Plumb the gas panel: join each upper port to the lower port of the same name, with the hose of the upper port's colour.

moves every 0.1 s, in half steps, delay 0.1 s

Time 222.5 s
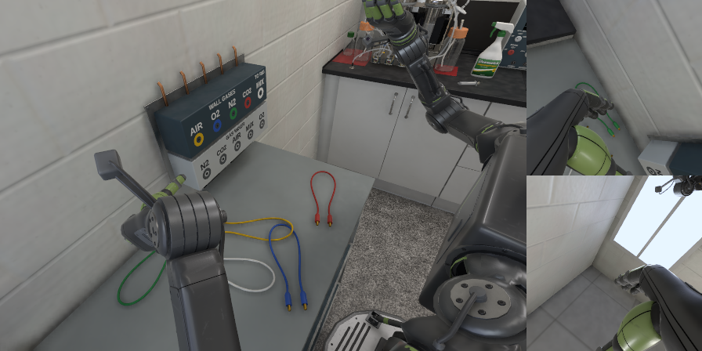C541 R553515423470405510435512425096t515488623i521606624m504606625r487607622l472604602e637609441 L446586335488538592576444532096t515512623i521394624m504394625r487393622l472396602e493600243

R417608570395462449500e509520494
R418632557397466446500
R421654537399470442500
R430670519399472442500e505520492
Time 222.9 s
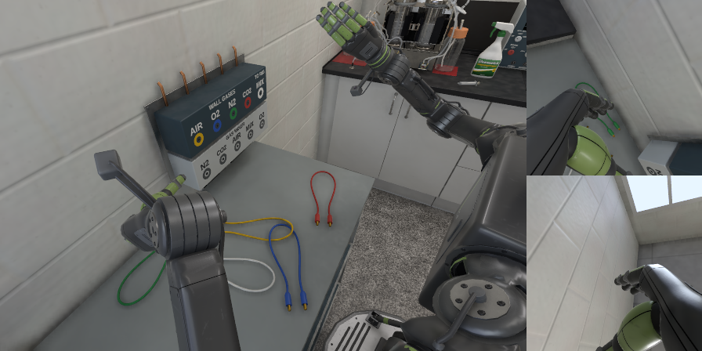C541 R533542439431453556453469417096t515488623i521606624m504606625r487607622l472604602e639613440 L446586335488538592576444532096t515512623i521394624m504394625r487393622l472396602e493600243

R445680500400474440500e505522492
R461686480401476439500e505520492
R476682463401480439500
R489674450399484439500
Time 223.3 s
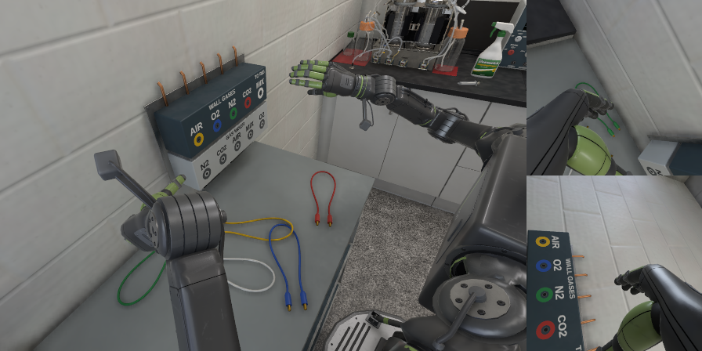C541 R522585437418531548445438445096t515488623i521606624m504606625r487607622l472604602e641618438 L446586335488538592576444532096t515512623i521394624m504394625r487393622l472396602e493600243

R502660442399488442500
R513644435401492443500
R523622431409496446500e500516493
R528604430417498449500e499512494
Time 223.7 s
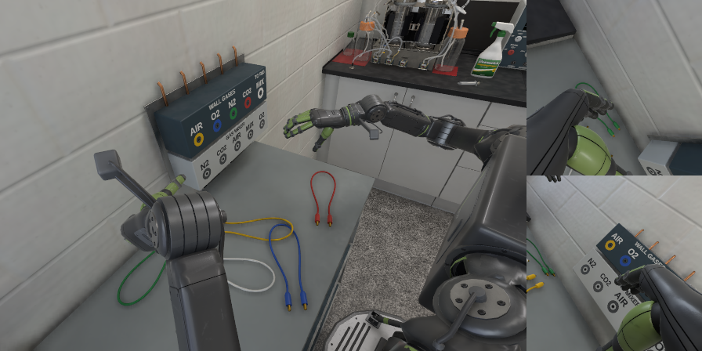C541 R523621422441581498420442487096t515488623i521606624m504606625r487607622l472604602e641623436 L446586335488538592576444532096t515512623i521394624m504394625r487393622l472396602e493600243

R532586432423500450500
R532566440434502455500
R530550446445502460500
R528538454455500464500
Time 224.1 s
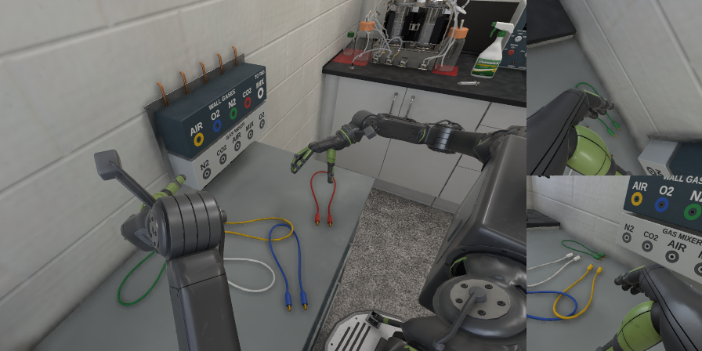C541 R531639406471583452404474512096t515488623i521606624m504606625r487607622l472604602e641626435 L446586335488538592576444532096t515512623i521394624m504394625r487393622l472396602e493600243

R524528463465500470500
R520520473474502478500
R515512481483502486500
R508504491490500493500
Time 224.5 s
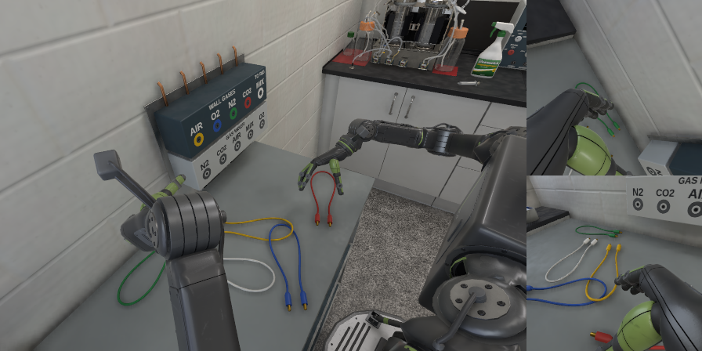C541 R536645397487572431401499517096t515488623i521606624m504606625r487607622l472604602e640629433 L446586335488538592576444532096t515512623i521394624m504394625r487393622l472396602e493600243

hold
R503498499
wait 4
R503496499
R504496500
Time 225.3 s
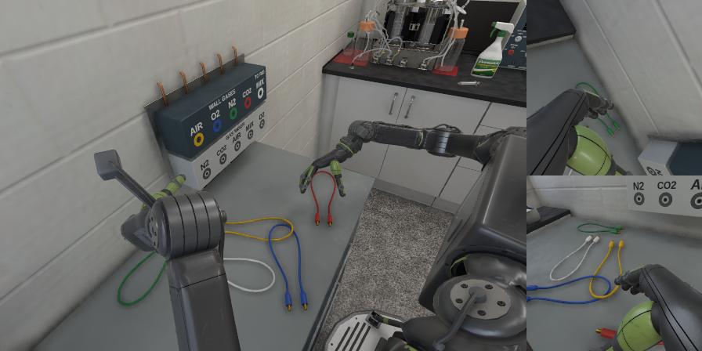C541 R537645397488571430401500517096t515488623i521606624m504606625r487607622l472604602e640629433 L446586335488538592576444532096t515512623i521394624m504394625r487393622l472396602e493600243

hold
hold
hold
Rm500497500
Ri498500500m500480498r500487501l500497502
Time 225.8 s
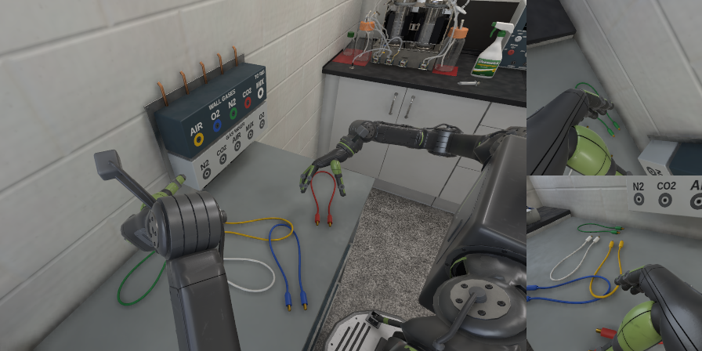C541 R537645397488571430401500517096t515488623i521606624m504606625r487607622l472604602e641629433 L446586335488538592576444532096t515512623i521394624m504394625r487393622l472396602e493600243

Ri496500500m500453483r500460494l502476507
Ri495500500m502445459r502439468l506444494
Rm503462455r503450451l507440465
Ri498500500m502486468r502477458l504464454
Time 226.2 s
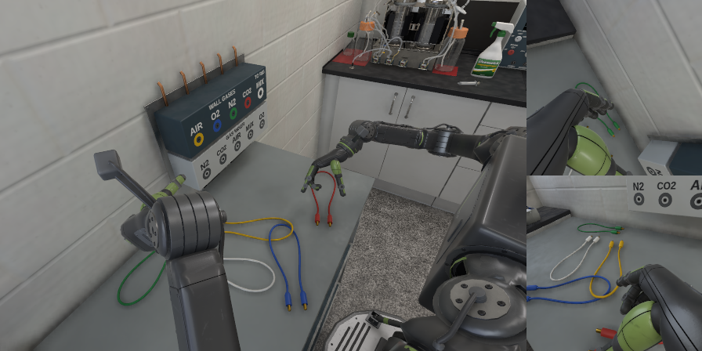C541 R537645397488571430401500517075t515488623i517605624m505550596r488551602l476560604e641629433 L446586335488538592576444532096t515512623i521394624m504394625r487393622l472396602e493600243

Rl501492468
Rr500500494l500501486
Rt500502501i500498501r500500494l501501494
R503502499t500512501i500489501
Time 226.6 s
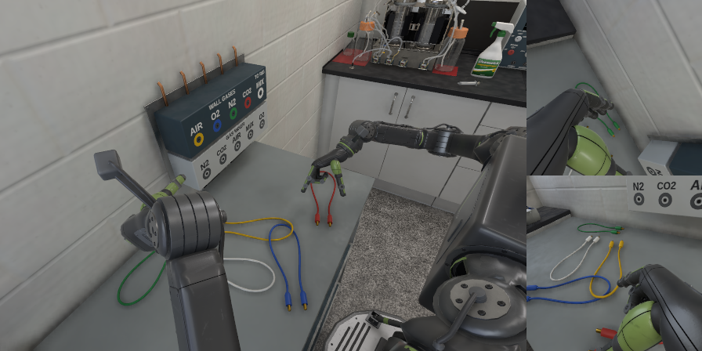C541 R537645397488571430401500517072t515488623i515605624m506544575r490540570l479539561e641629433 L446586335488538592576444532096t515512623i521394624m504394625r487393622l472396602e493600243

R503508499i500488501
R502522501t500513501i500487500
R500534500i500488500
R501540498t500506499i500487500
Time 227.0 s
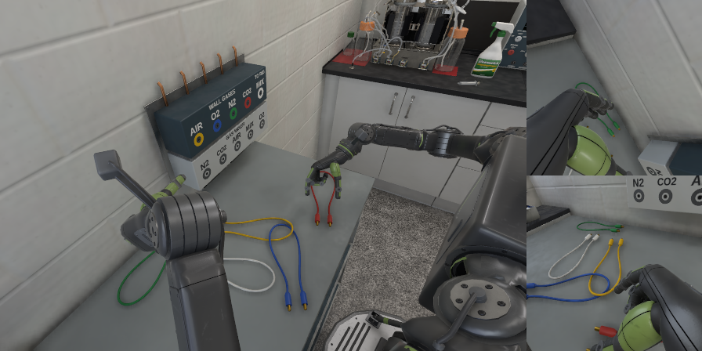C541 R537649397488571430401500517048t515503625i515588625m506544575r490540566l479539559e641631432 L446586335488538592576444532096t515512623i521394624m504394625r487393622l472396602e493600243

R503540499t500509499i500487500
R503532499t500510500i500488500
R502522501t500510500i500490500
R502512501501500498500t500510500i500495500
